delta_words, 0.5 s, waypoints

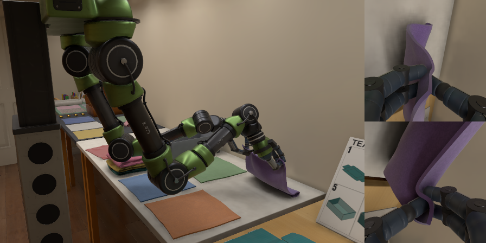R 354 393 1067, 67 65 37, 14 -60 79, 0, tips 0 -4 140, 12 6 144, -12 7 144. L 262 393 1234, 61 79 7, 71 -59 39, 0, tips 0 4 141, 12 -6 143, -12 -6 144. Base. Camera 538, -1 21 98, 100 3 0

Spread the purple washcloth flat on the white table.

R left 39 down 36 near 21 tipaway 3 cw 4 tipleft 2t500519487i500482491m500482490 L left 39 down 37 near 21 tipaway 2 ccw 1 tipright 1t500480487i500517492m500517491 B500500500
